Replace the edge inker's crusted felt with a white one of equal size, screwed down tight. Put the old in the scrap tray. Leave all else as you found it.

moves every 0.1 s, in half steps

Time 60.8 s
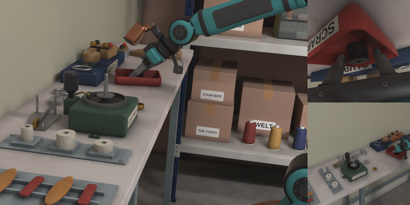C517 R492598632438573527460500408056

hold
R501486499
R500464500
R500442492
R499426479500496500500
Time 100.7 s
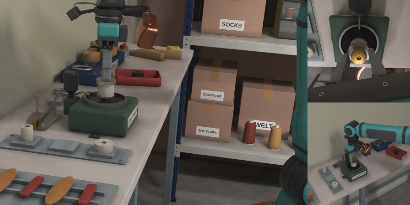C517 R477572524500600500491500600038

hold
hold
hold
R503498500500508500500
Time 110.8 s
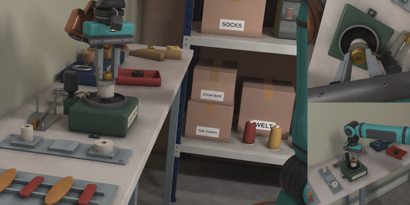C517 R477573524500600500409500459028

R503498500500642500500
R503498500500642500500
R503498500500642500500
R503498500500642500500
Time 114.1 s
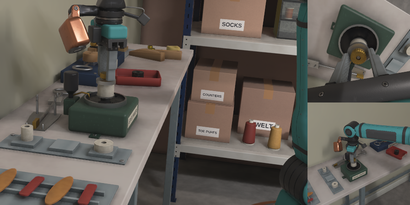C517 R477573524500600500556501417038

hold
hold
R503496500499496499462
hold
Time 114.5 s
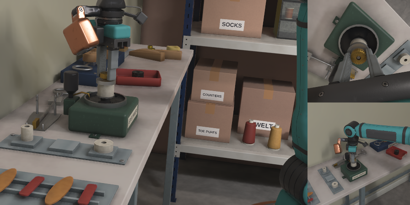C517 R477573524500600500567500426029

R503498500500500500500
hold
R503498500500508500500
R503498500500542500500
R503498500500582500500
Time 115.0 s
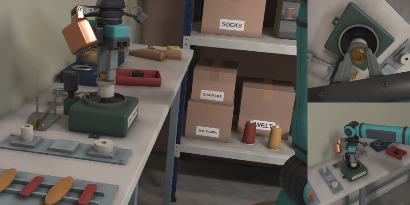C517 R477573524500600500561500421029

R503498500500610500500
R503498500500622500500
R503498500500624500500
R503498500500626500500
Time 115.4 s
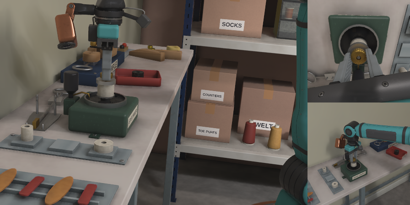C517 R477573524500600500508500400029

R503498500500626500500
R503498500500626500500
R503498500500626500500
R503498500500628500500
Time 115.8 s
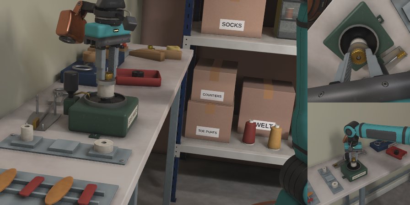C517 R477573524500600500431500427029

R503498500500628500500
R503498500500626500500
R503498500500626500500
R503498500500626500500
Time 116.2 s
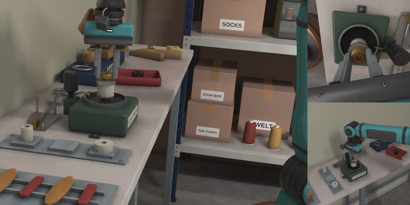C517 R477573524500600500400500493029

R503498500500626500500
R501498499500626500500
R501498499500628500500
R503498500500622500500
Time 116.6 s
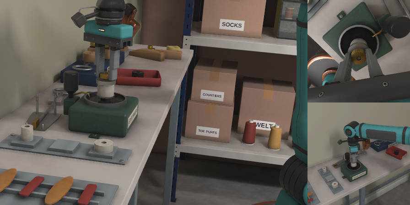C517 R477573524500600500422500563029

R503498500500586500500
R504498502500546500500
hold
hold
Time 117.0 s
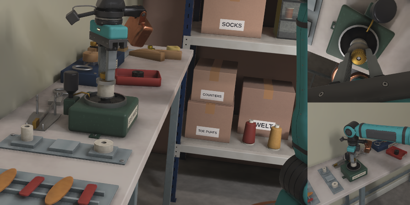C517 R477573524500600500450500586029

hold
hold
R503496500500504500515
hold
hold
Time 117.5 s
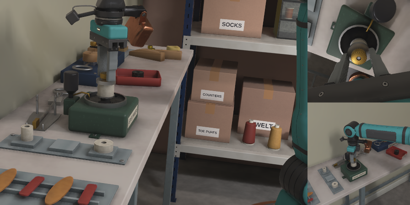C517 R477573524500600500451500587044

hold
R503486500
R503464500
R511434503500500500512
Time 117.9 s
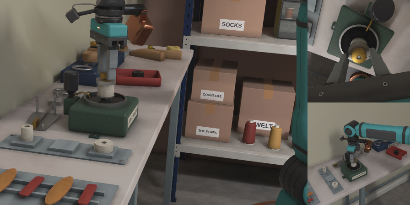C517 R477571524500600500451500587044

R524406508
R548398516499500501540
R573406525
R584428528500500500533
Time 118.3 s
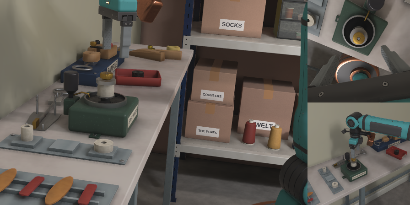C517 R483556526500600500451500587094

R576450525
R555470517
hold
hold
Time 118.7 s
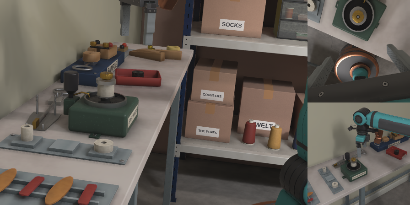C517 R493550529500600500451500587110

hold
hold
hold
hold
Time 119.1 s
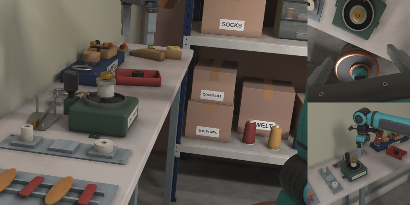C517 R494549529500600500451500587110

hold
hold
hold
hold
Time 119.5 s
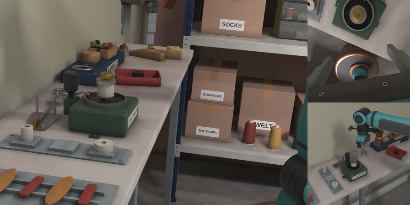C517 R494549529500600500451500587110

done
